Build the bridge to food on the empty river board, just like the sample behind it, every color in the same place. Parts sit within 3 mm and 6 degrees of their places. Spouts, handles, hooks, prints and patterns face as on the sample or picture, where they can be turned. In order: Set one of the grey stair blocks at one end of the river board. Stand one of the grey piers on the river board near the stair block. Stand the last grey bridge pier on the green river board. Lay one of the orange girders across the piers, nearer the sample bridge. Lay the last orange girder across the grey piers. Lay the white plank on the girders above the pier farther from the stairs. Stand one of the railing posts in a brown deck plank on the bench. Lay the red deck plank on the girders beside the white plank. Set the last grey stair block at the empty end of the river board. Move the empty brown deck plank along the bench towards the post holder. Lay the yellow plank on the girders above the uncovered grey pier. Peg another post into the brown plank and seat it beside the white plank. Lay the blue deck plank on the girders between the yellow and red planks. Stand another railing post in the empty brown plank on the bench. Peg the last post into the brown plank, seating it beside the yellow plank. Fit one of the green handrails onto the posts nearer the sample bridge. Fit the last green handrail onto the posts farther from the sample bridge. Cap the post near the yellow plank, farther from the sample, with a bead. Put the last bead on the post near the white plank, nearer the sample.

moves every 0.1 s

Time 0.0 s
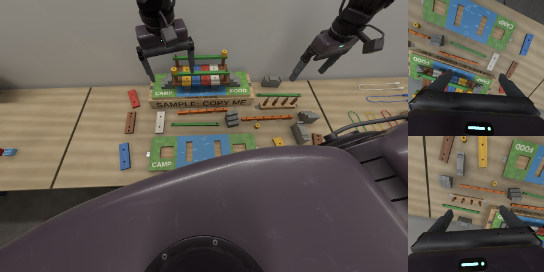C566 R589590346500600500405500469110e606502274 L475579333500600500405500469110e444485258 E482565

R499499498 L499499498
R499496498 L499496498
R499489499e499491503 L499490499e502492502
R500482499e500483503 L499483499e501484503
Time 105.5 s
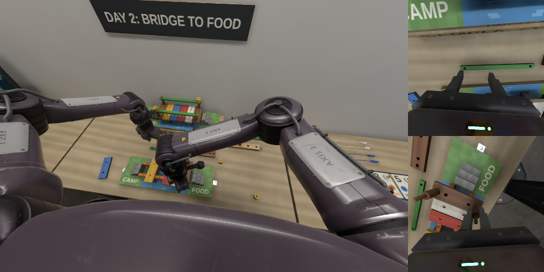C557 R476661289500600500537500407015e543564299 L429670348501600501596500471058e395558296 E508556

R501504499
R501504499
R501504499e498498500
R501504499e498498500
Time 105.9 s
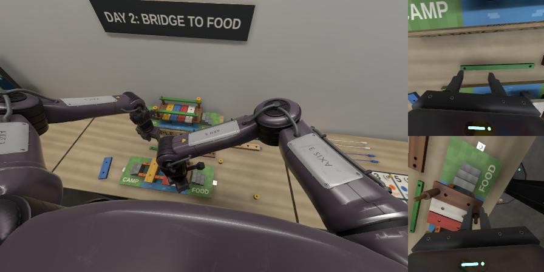C557 R476663289500600500537500407015e542565298 L429670348501600501596500471058e395558296 E508556

R501504499
R501503498
R501501498
R501500499
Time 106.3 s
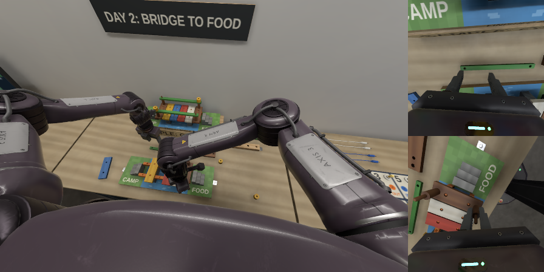C557 R476665289500600500537500407015e542565298 L429670348501600501596500471058e395558296 E508556

hold
hold
R501500499500500500514
hold
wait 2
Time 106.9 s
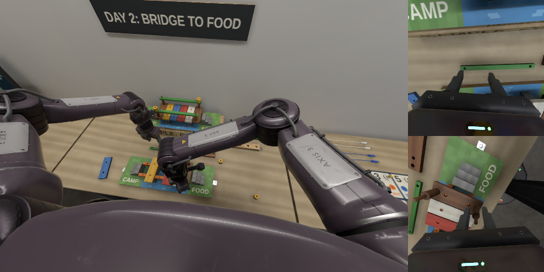C557 R476665289500600500537500407029e542565298 L429670348501600501596500471058e395558296 E508556

hold
hold
R501494499 L500495499
R501485499 L500489499
R501477498 L501482499
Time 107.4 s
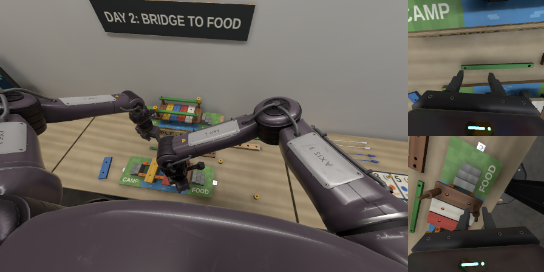C557 R476662289500600500537500407029e543564299 L429668348501600501596500471058e394557295 E508556

R501473498 L501476499
R502473499e502484502 L500476499
R506478500e502479502 L500482499
R516485501500500500504e511479504 L501489500
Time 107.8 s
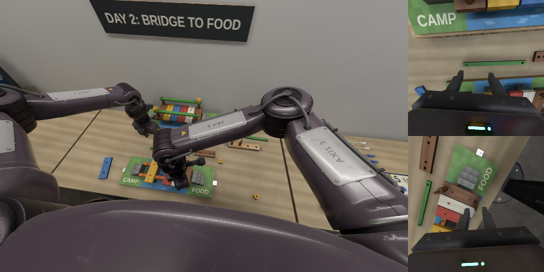C557 R477652289501600500537500407029e544557300 L429660349501600501596500471058e392554294 E508556

R531493502
R545499503
R555502505
R560506504
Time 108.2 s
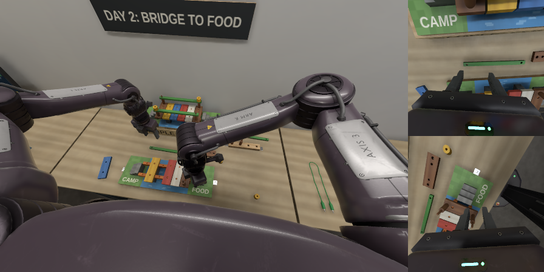C557 R495649291500600500537500407033e562551301 L429656349501600501596500471058e392553293 E508556

R560506504e553495491
R560506504e553492486
R560506504e553494481
R560506504500499500500e554494475
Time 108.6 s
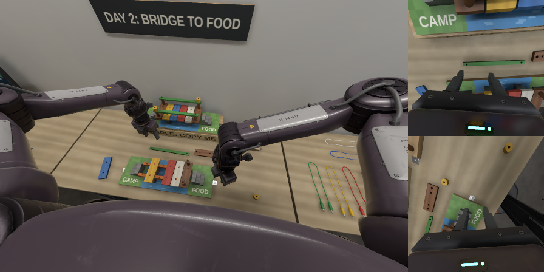C557 R521653293500600500537500407033e586550295 L429658349501600500596500471058e392553294 E508556

R560506505e552495470
R560506505e547495467
R561506505
R560506505e542505458
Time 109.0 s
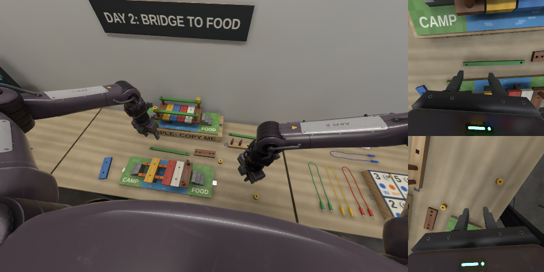C557 R548656296500600500537500407033e608548279 L428658349501600501596500471058e391553294 E508556

R560506505e538509455
R560506504e532510454
R560506504e526509456
R560506505e519506461
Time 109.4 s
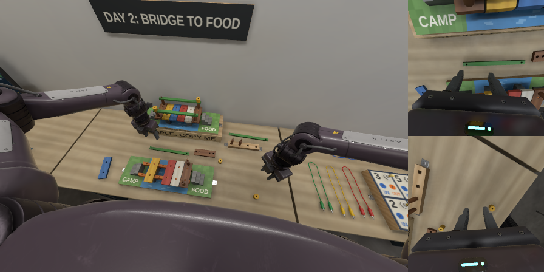C557 R574658299500600500537500407033e624552258 L428658349500600500596500471058e391553294 E508556

R560506506e514506465
R559506505e510504472
R559505505501499499500
R557505505
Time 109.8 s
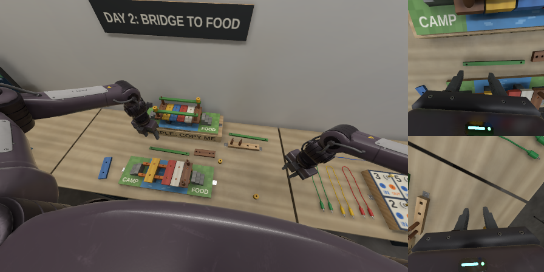C557 R601661302500600500538500407033e628553244 L428658349500600501596500471058e391553294 E508556

R553505504
R542503503500500500500
R529502502
R516501501
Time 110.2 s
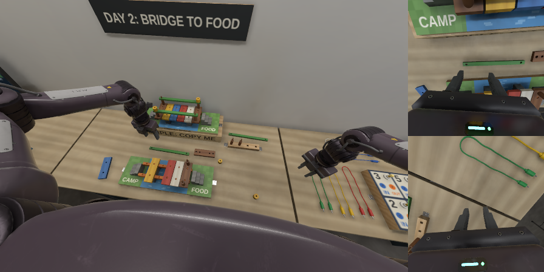C557 R620663304500600500538500408033e629554241 L428658349500600501596500471058e391553294 E508556

R505500500
hold
hold
hold
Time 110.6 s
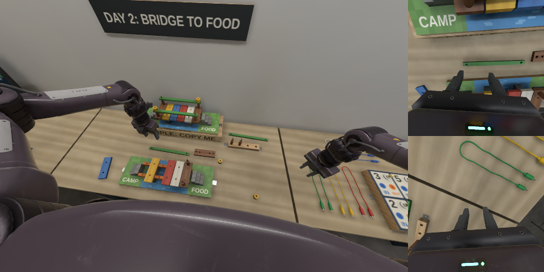C557 R621664304500600500538500408033e629554241 L428658349500600501596500471058e391553294 E508556

R500499499
B501501504
B502506515
B504512531
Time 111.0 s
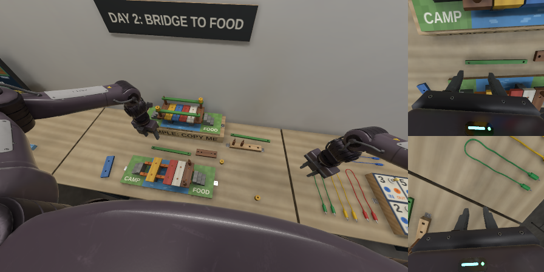C557 R621664304500600501538501408033e628554241 L428657349500600501596500471058e390553294 E508556

B506517546
B508521557
B509524564
L499499498500500500500 B509526567
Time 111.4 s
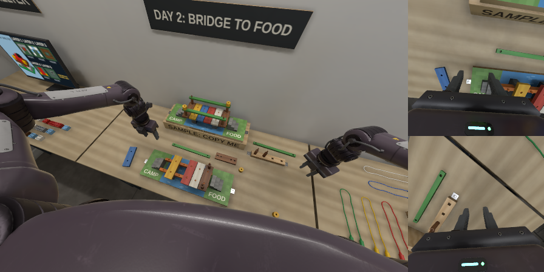C557 R621664304500600500538500408033e629554241 L428658349500600500596500471058e391553294 E508556

B508525566
B507522560
B506519550
B505514537
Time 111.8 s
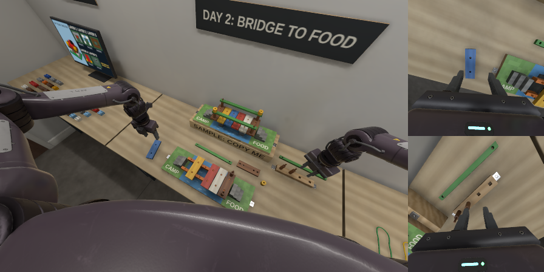C557 R622663303500600500538500408033e630554240 L428658348500600500596500471058e392553293 E508556

B503508523
L503499499
hold
hold
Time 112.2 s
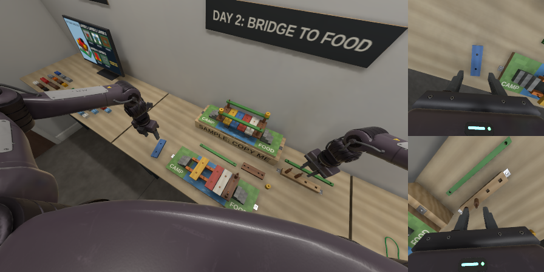C557 R622664304500600500538500408033e629554241 L428658348500600501596500471058e391553294 E508556

hold
hold
hold
hold
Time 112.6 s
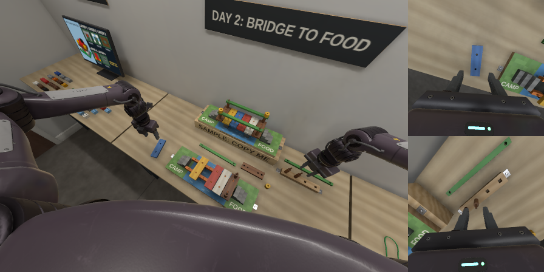C557 R621664304500600500538500408033e629554241 L428658349500600500596500471058e391553294 E508556

hold
hold
L500506498
L500516499
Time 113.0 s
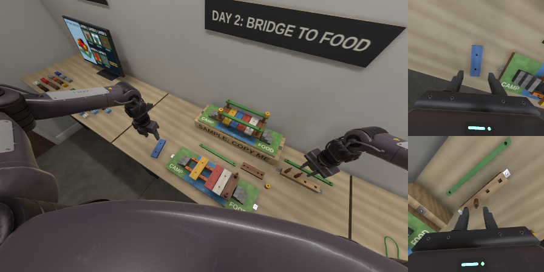C557 R621664304500600500538500408033e629554241 L428660349500600500596500471058e391554294 E508556

L499527499
L499535499
L499538498
L500536498
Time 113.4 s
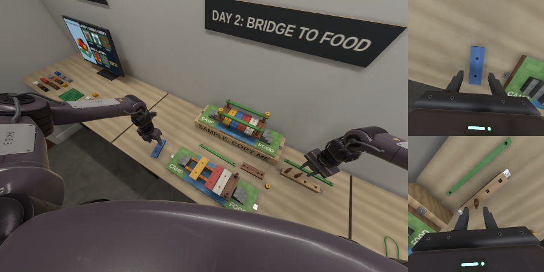C557 R621664304500600500538500408033e629554241 L428675348500600500596500471058e395560297 E508556

L500527498
L500518498
L499508499
hold
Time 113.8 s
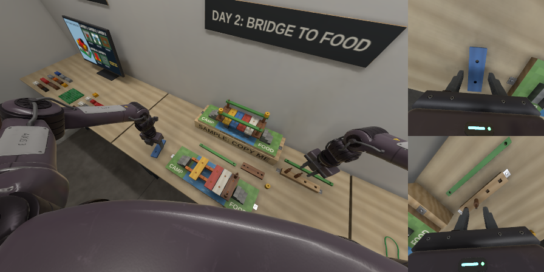C557 R621664304500600500538500408033e629554241 L428682348500600500596500471058e398565298 E508556

L500499499
hold
L500500499
L500504499
L500508498
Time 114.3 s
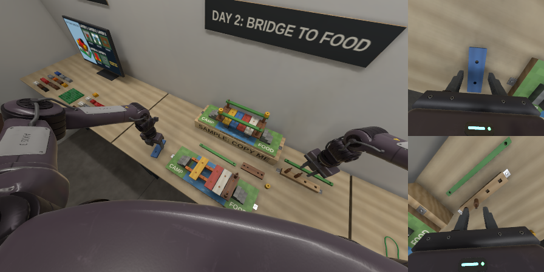C557 R621664304500600500538500408033e629554241 L429684348500600500596500471058e398565299 E508556

L499510498
L499509498500499500460
L500505499500499500460
L500502499500500500460
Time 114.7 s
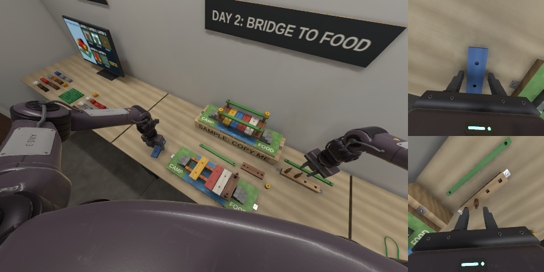C557 R621664304500600500538500408033e629554241 L428687348500600500596500472057e400568299 E508556

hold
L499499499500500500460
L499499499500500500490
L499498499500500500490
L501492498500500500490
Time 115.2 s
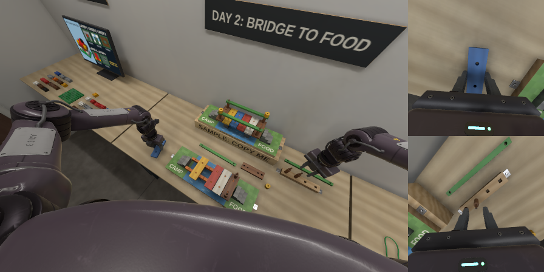C557 R621664304500600500538500408033e629554241 L428687348500600500596500472040e400568299 E508556

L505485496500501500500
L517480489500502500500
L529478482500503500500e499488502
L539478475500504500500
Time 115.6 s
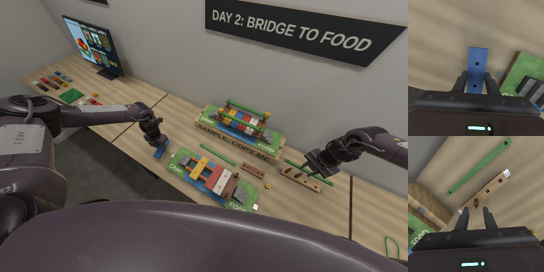C557 R621663304500600500538500408033e629554241 L438678342500600500595500469041e398563298 E508556

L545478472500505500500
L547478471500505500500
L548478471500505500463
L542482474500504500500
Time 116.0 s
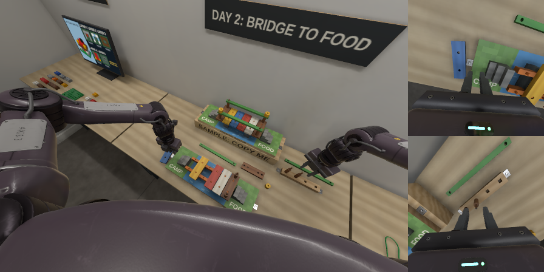C557 R621663304500600500538500408033e629554241 L459668330500600501592500461008e401560301 E508556

L522491485499502500500
hold
hold
L493504503500499500540
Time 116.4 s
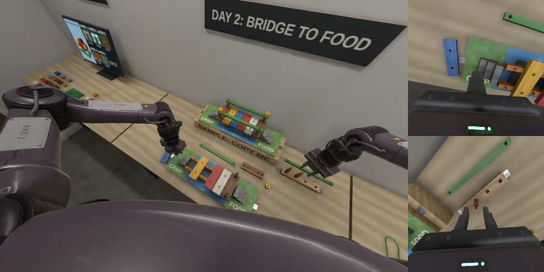C557 R621663304500600500538500408033e629554241 L462667328500600500592500461000e403560303 E508556

L487508507500499500540
L480514513500498500540
L473519518500497499540
L470520520501497499540
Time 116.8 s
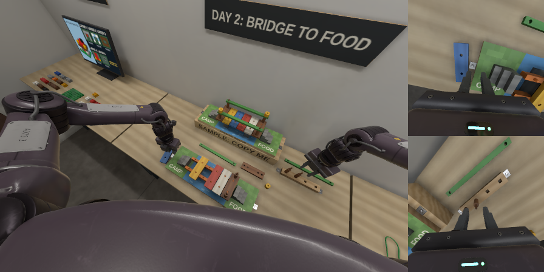C557 R621663304500600500538500408033e629554241 L453674335500600500593500464029e401562302 E508556

L471519519501498500536
L478515514500498500500
L487509508
L494504504
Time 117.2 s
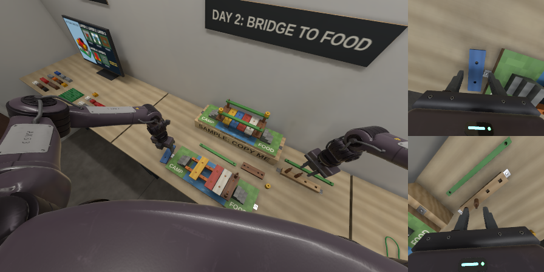C557 R621663304500600500538500408033e629554241 L445680340500600500594500466058e401565300 E508556

hold
L499499499
hold
hold
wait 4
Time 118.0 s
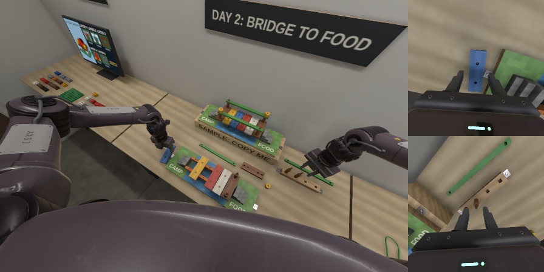C557 R621663304500600500538500408033e629554241 L445680341500600500594500466058e401565300 E508556

L499507499
L500514500
L500515499
L500513499500499500460
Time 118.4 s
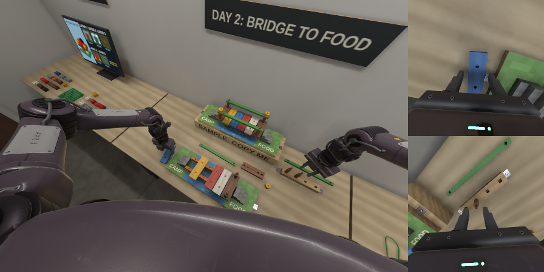C557 R621663304500600500538500408033e629554241 L445685341500600500594500466058e402568301 E508556

L500507499500499500460
L500502499500500500460
L499499499501500500460
L499499499501500500460
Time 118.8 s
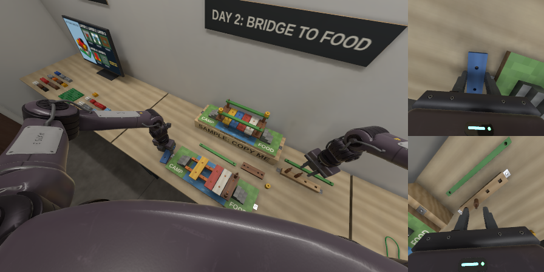C557 R621663304500600500538500408033e629554241 L445687341500600500594500467040e403569301 E508556

hold
hold
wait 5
R498499499
R497499499
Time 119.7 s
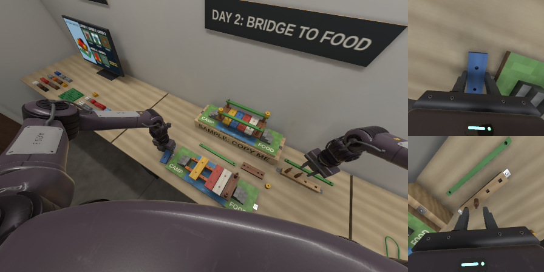C557 R621663304500600500538500408033e629554241 L445687341500600500594500467040e403569301 E508556

hold
hold
hold
L500490499
L501478497
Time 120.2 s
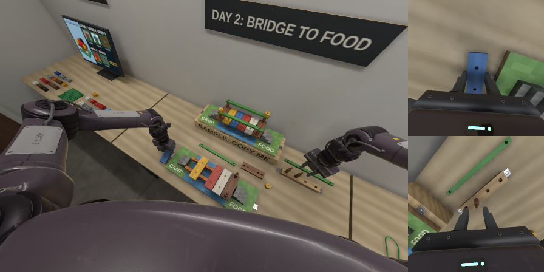C557 R621663304500600500538500408033e629554241 L445685341500600501594500467040e403568301 E508556

L506465494500501500500
L513456490500502500500e494478500
L524456484499503500500
R500499499 L534462479499504500500
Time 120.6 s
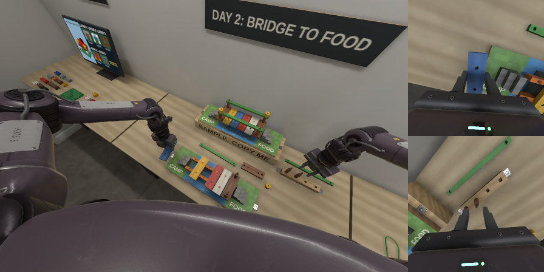C557 R621663304500600500538500408033e629554241 L452668337500600501593500464040e399559300 E508556

L543477474500504500500
L550491469500505500500
L552497468499506500500
L552499468499506500500e539507519
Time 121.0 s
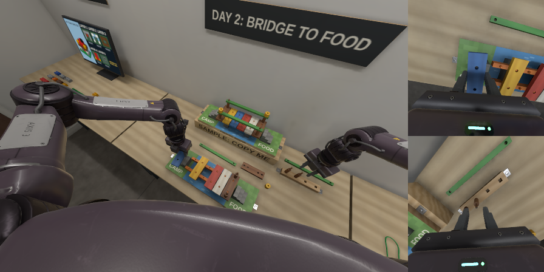C557 R621663304500600500538500408033e629554241 L473661325500600500590500457040e409560306 E508556

L552500468500506499500e543507517
L551500468500506499500e545509514
L546501471500505500500e544509511
L538504475500504500500e541510507
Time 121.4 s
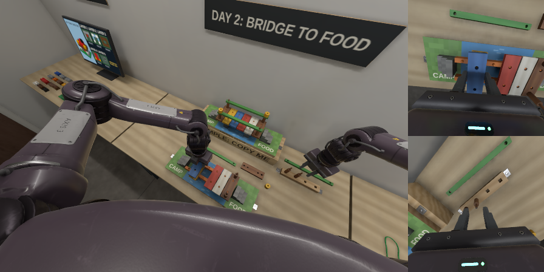C557 R621663304500600500538500408033e629554241 L495662311500600500586500449040e428564313 E508556

L525507484e527509503
L512508492500501499500
L503505496
hold
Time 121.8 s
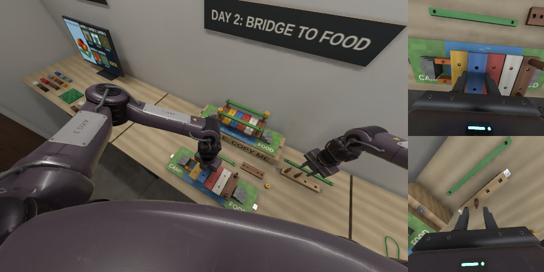C557 R620663304500600500538500408033e628554241 L503665307500600500585500447040e435566314 E508556

hold
hold
L499500499
L499502499
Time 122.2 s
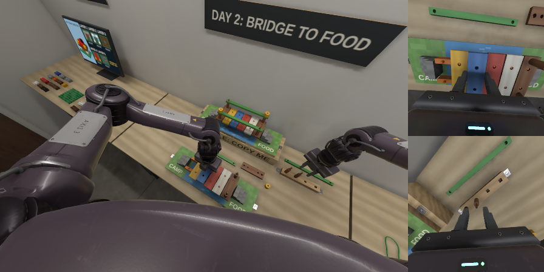C557 R621663304500600500538500408033e629554241 L503665307501600500585500447040e435566314 E508556

L498503498
L498504498
L498505499
L499505499
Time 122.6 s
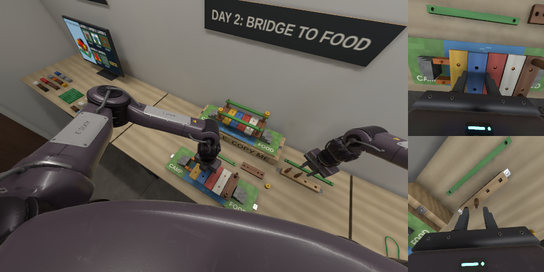C557 R620663304500600500538500408033e629554241 L503667306500600500585500447040e435568314 E508556

L500504499
hold
hold
hold
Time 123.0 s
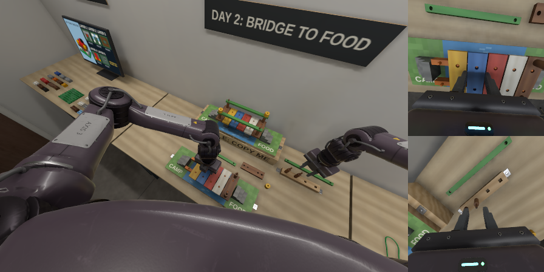C557 R620663304500600500538500408033e629554241 L503668306500600500585500447040e436568313 E508556

R499506498 L499499500500500500513
R498514498
R498518498
R499519499
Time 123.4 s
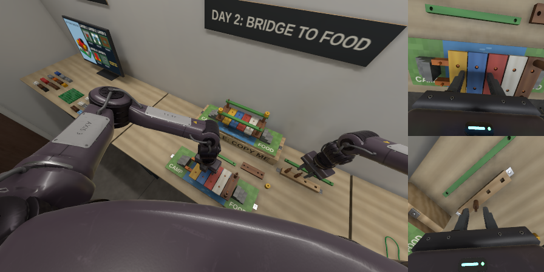C557 R620670303500600500538500408033e628555243 L503668307500600500585500447053e436568313 E508556

R499519499
R499519499
R499517499
R499513500500500500467
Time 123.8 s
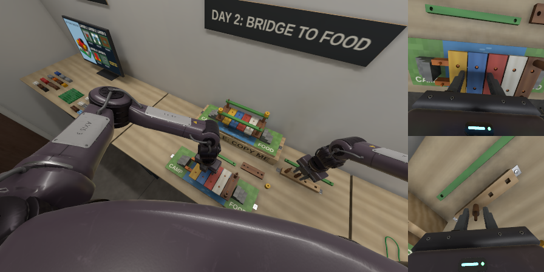C557 R620678303500600500538500408033e627558247 L503668307500600500585500447053e436568313 E508556

R499506499
R499501499
hold
hold
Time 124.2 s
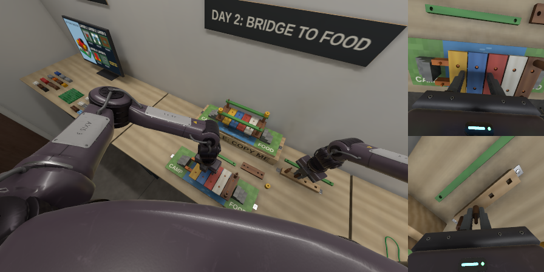C557 R620680303500600500538500408015e626559248 L503668307500600500585500447053e436568313 E508556

hold
R499498499 L498499499500500500480
R499492499 L498493500500499500500
R498486499 L496488504500496500500
R497482500 L488489515500489500500
